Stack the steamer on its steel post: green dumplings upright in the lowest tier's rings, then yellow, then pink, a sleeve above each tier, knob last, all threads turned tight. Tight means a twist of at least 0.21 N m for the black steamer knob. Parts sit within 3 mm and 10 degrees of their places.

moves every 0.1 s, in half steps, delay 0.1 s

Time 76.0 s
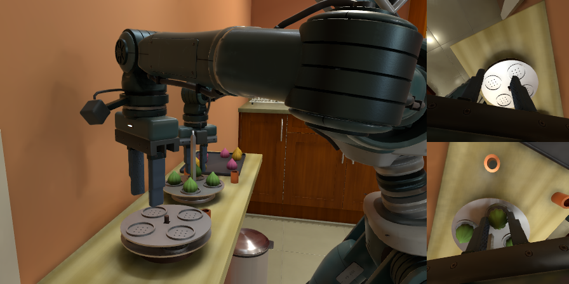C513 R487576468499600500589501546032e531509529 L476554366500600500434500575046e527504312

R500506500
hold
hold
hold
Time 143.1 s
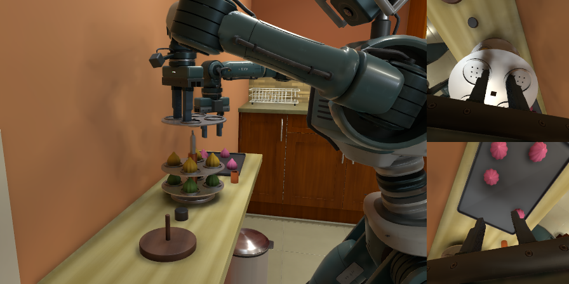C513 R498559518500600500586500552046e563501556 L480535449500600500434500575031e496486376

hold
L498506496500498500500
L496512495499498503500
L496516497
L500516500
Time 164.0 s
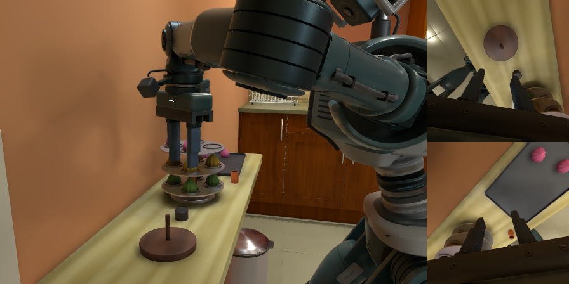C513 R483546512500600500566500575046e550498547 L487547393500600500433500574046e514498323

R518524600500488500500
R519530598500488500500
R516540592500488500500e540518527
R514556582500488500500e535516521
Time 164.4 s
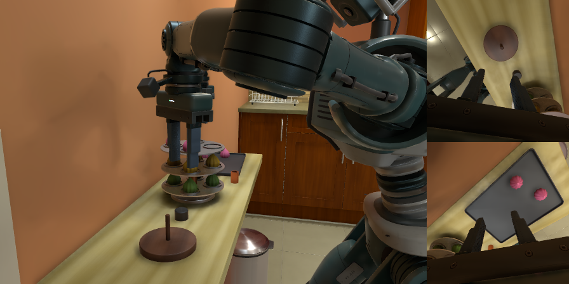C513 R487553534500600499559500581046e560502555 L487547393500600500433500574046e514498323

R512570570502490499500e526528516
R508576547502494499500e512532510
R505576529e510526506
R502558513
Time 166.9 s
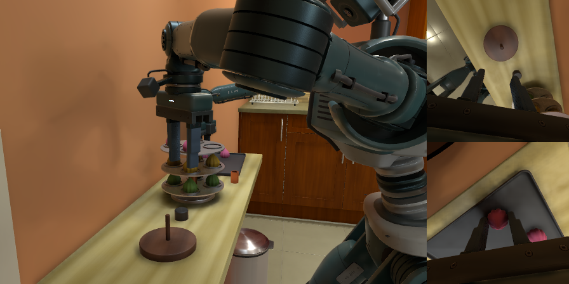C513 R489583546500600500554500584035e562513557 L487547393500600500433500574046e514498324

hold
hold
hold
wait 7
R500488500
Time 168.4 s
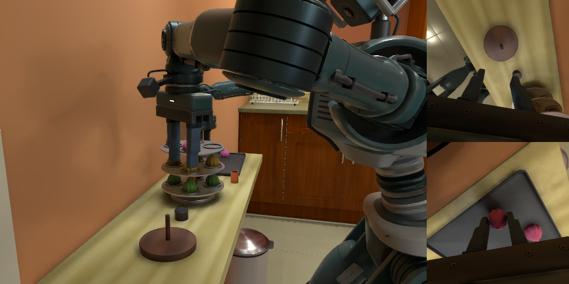C513 R489575545500600500554500584031e563510557 L487547393500600500433500574046e514498324

R506414457
R506426439
R507438423
R510452411
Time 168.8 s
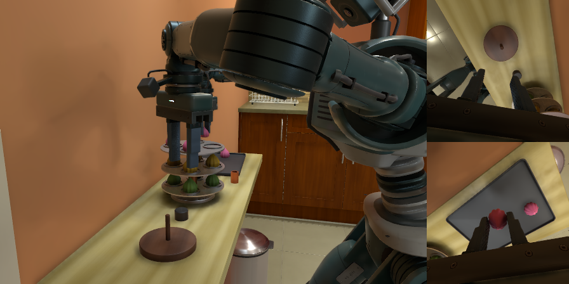C513 R490559537500600500554500584031e563505557 L487547393500600500433500574046e514498324

R510464406e476474483
R510472406
R510474402
R510474402
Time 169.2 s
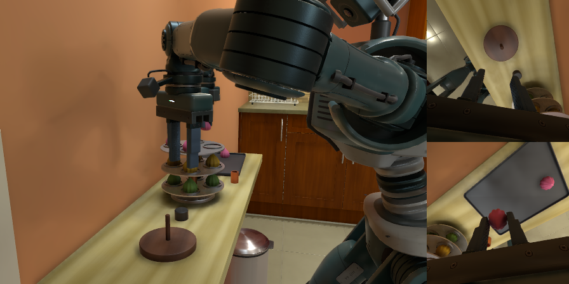C513 R492550516500600500554500584031e558500553 L487547393500600500433500574046e514498324

R511474403
R511474403
R510474402
R509474404e458470451
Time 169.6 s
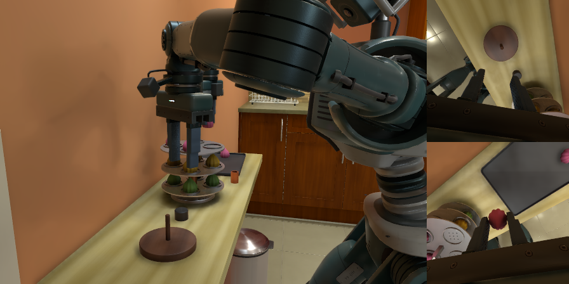C513 R495544494500600500554500584031e549496546 L487547393500600500433500574046e514498324

R511474403
R511474403
R511476403
R510480411
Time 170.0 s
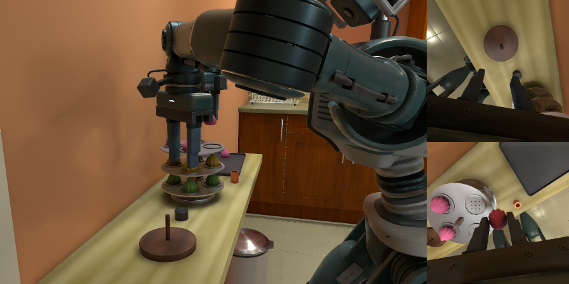C513 R497538470501600500554500584031e537489531 L487547393500600500433500574046e514498324

R509488422
R507498445
R502504468500498500500
R500504487
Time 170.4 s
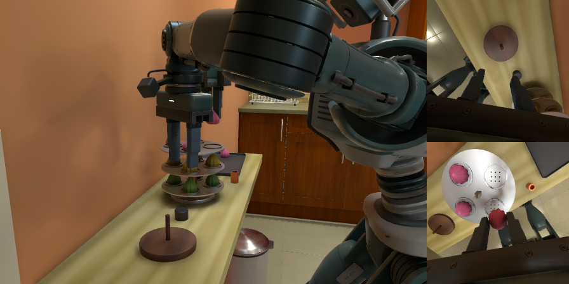C513 R499536456501600500554500584031e533487523 L487547393500600500433500574046e514498324

hold
hold
R500510500
R500520500
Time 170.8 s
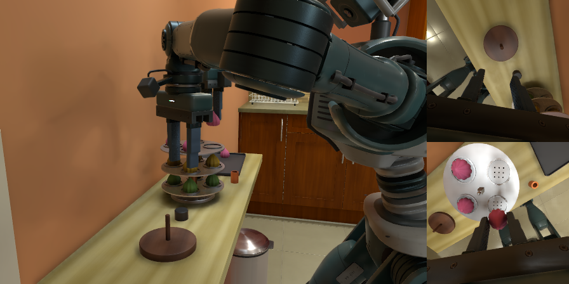C513 R499537454500600500553500585031e532488522 L487547393500600500433500574046e514498324

R500536500
R500550500
R498550501e495518503
R498542501e496512502
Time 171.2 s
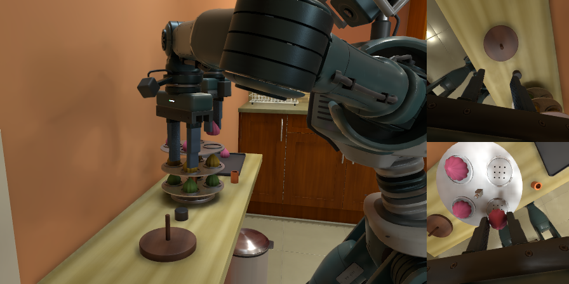C513 R499546454501600500553500585031e531492522 L487547393500600500433500574046e514498324

R500528500
R500514500500502500515
R500504500
hold
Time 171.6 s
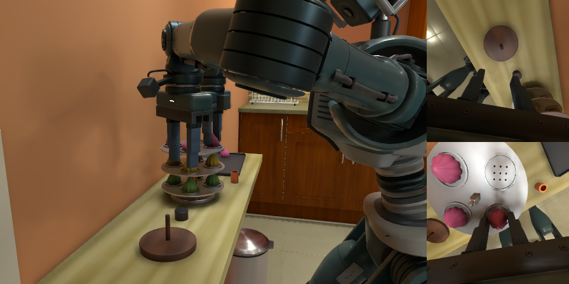C513 R499551454501600500554500584042e530493522 L487547393500600500433500574046e514498324

hold
hold
hold
R500486500
R501470502
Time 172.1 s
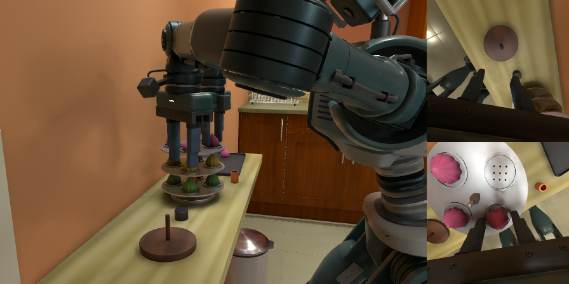C513 R499549454501600500554500584046e530493522 L487547393500600500433500574046e514498324

R502446513
R502430528500498500500
R508446561
R512476592
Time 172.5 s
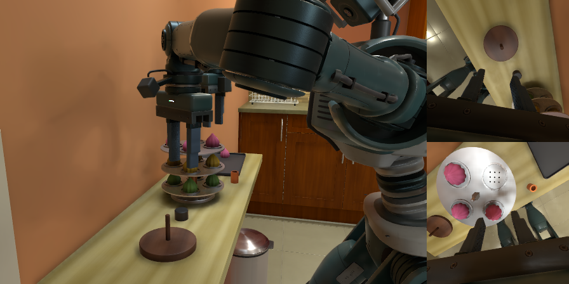C513 R500537461500600500553500585046e535488528 L487547393500600500433500574046e514498324

R512500606500498500500
R511516608e559518576
R512522606500496500500e563520569
R512522606e564524562
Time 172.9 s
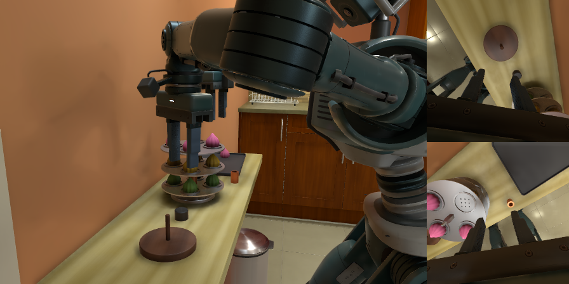C513 R502539482500600500552500585046e545491541 L487547393500600500433500574046e514498324

R512524606502498499500e562526554
R512524606502496499500e564526549
R513522607e566526543
R512522606500498500500e565524537
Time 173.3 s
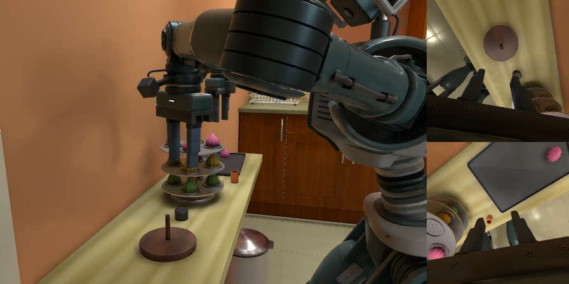C513 R505544509500600500550500587046e563498556 L487547393500600500433500574046e514498324

R512522606500498500500
R512524606500496500500
R512528606
R512536601502498499500
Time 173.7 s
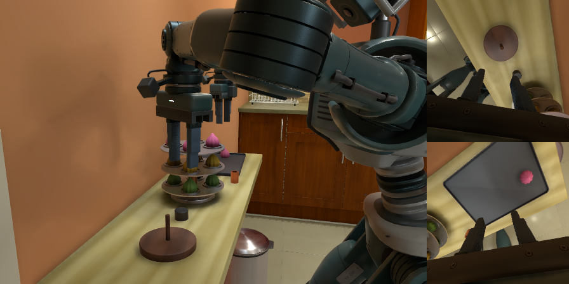C513 R508550532500600499548501588046e577504562 L487547393500600500433500574046e514498324

R510552589502498499500
R507568577500498500500
R505580555
R503580534e513514503
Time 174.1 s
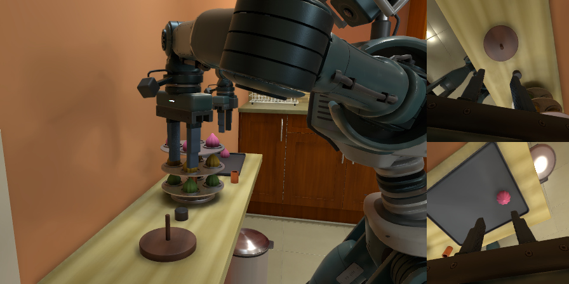C513 R509564549501600499546500589046e583509564 L487547393500600500433500574046e514498324

R501562515
R500538504
R500518500
hold
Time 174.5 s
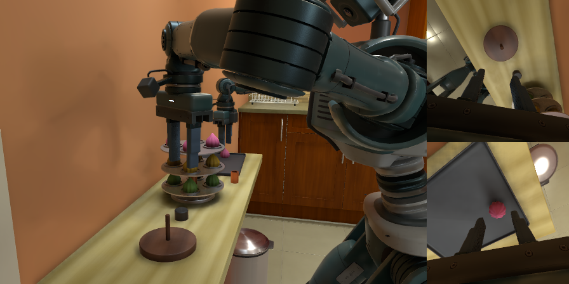C513 R510574551501600500546500589046e583511564 L487547393500600500433500574046e514498324

hold
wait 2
R498510501
R497522499
R497534499
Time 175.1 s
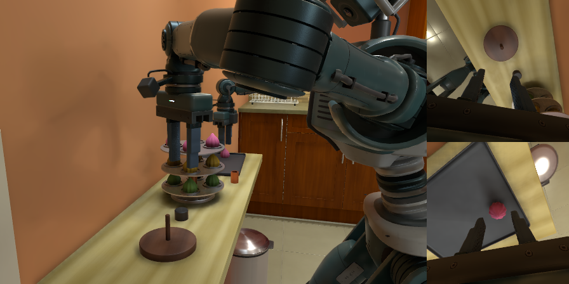C513 R509576551500600500546500589046e583512564 L487547393500600500433500574046e514498324

R500540500
R501530502
R500516500
R500506500
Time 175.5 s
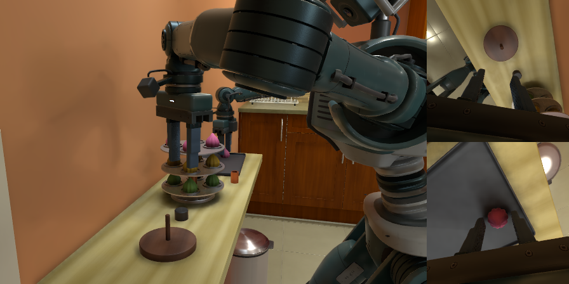C513 R509583551501600500546500589046e582513564 L487547393500600500433500574046e514498324

R500502500
R500500500500498500488
hold
hold
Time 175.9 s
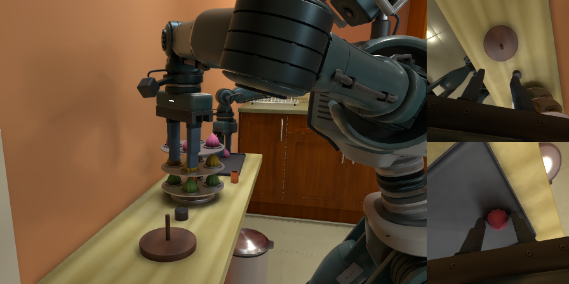C513 R509583551501600500545500589042e582513564 L487547393500600500433500574046e514498324

hold
R500500500500500500495
hold
hold
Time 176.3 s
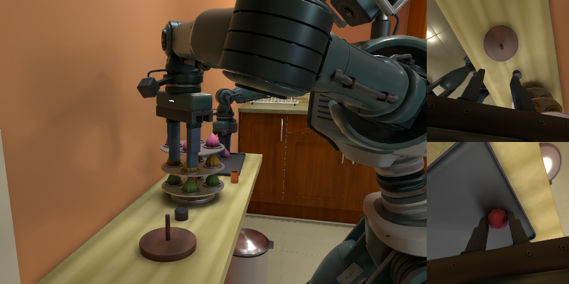C513 R509583551501600500545500589033e582513564 L487547393500600500433500574046e514498324

hold
hold
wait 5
R500488500
R499470498
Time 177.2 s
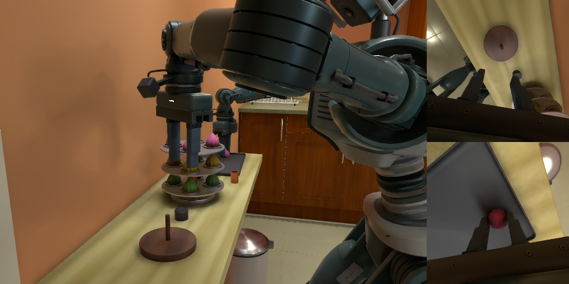C513 R509583551501600500545500589031e582513564 L487547393500600500433500574046e514498324

R499444494
R498424487
R493412472500502500500
R489412454500504500500
